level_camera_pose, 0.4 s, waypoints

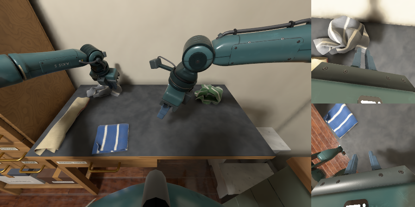R 25 300 297, -31 94 11, 33 0 94, 34. L -217 367 536, 6 92 40, 99 1 -16, 13. Base. Head 0 42. Camera 1291, 0 67 74, 100 0 0
R506575324469594511533500594034 L446592384506592540599501484013 B500500500 E500500

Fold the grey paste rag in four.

L446601390509592539597500477028
